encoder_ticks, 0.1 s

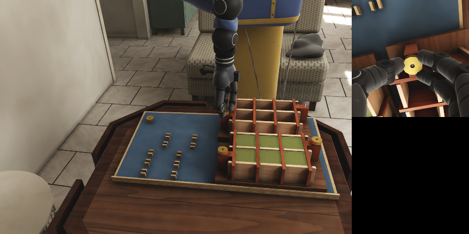R joints 100 31 -110 92 -75 8 -9, 830 -167 870, 0 0 -100, -94 34 0, 17, tips 0 -20 176, 15 19 177, -15 20 177. Torso joints 653. Camera 1769 -151 1493, -81 -17 -57, -14 99 -8
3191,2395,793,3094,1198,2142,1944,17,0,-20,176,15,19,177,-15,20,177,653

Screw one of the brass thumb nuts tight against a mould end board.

3176,2401,818,3093,1180,2129,2217,2,0,-3,169,15,6,174,-15,7,173,653
